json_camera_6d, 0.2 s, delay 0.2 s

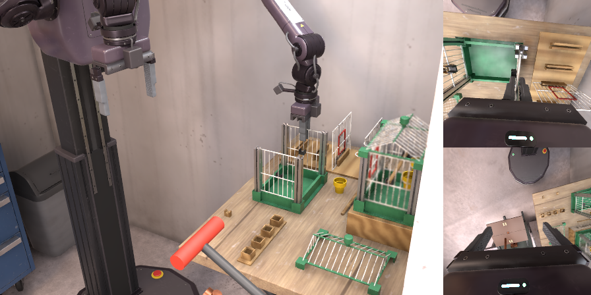R -190 -98 1031, 4 88 47, 67 -37 64, 110. L 257 -36 1570, 5 88 47, 53 -42 73, 9. Base. Camera 863, -4 -88 -47
{"right": {"position": [-0.190, -0.098, 1.031], "rotation": [-0.743, -0.285, 0.606, 0.668, -0.372, 0.644], "gripper": 0.110}, "left": {"position": [0.257, -0.036, 1.570], "rotation": [-0.844, -0.218, 0.489, 0.534, -0.421, 0.733], "gripper": 0.009}, "base": [0.000, 0.000, 0.000]}

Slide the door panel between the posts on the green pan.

{"right": {"position": [-0.190, -0.098, 1.031], "rotation": [-0.743, -0.284, 0.606, 0.668, -0.372, 0.645], "gripper": 0.110}, "left": {"position": [0.257, -0.041, 1.568], "rotation": [-0.845, -0.217, 0.490, 0.533, -0.421, 0.734], "gripper": 0.020}, "base": [0.000, 0.000, 0.000]}
